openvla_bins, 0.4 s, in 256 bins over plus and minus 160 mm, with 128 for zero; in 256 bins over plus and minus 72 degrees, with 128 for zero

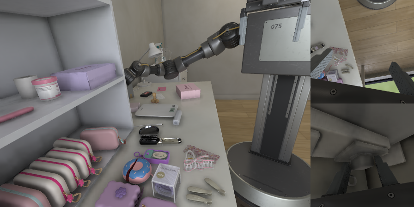R -282 7 777, -64 73 -24, -73 -68 -11, 48. L 306 -178 418, 10 92 37, 75 18 -64, 110. Camera 368, -10 -92 -38

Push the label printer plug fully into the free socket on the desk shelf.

128 129 125 128 127 127 89 129 128 127 128 128 128 255
